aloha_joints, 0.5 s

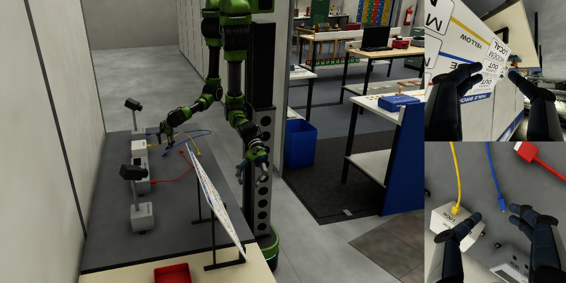R joints -44 1 87 -56 -90 -87, 444 -52 78, 19 -20 -96, -64 72 -28, 47, tips 0 -32 146, 12 31 147, -12 31 147. L joints 84 -14 115 -20 -41 -92, 170 699 229, 50 65 -58, -79 61 0, 44, tips 0 31 145, 12 -30 146, -12 -30 147. Torso joints 816. Base. Camera 511 1711 899, -18 -89 -42, -98 21 -3
[1.458, -0.237, 2.016, -0.350, -0.707, -1.610, 0.35, 0.000, 0.031, 0.145, 0.012, -0.030, 0.146, -0.012, -0.030, 0.147, -0.764, 0.009, 1.525, -0.978, -1.576, -1.516, 0.37, 0.000, -0.032, 0.146, 0.012, 0.031, 0.147, -0.012, 0.031, 0.147, 0.816, 0.000, 0.000, 0.000]

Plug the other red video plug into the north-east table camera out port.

[1.202, -0.227, 2.299, -0.585, -1.003, -1.642, 0.35, 0.000, 0.031, 0.145, 0.012, -0.030, 0.146, -0.012, -0.030, 0.147, -0.668, -0.095, 1.745, -1.020, -1.585, -1.542, 0.36, 0.000, -0.031, 0.146, 0.012, 0.030, 0.147, -0.012, 0.031, 0.147, 0.816, 0.000, 0.000, 0.000]
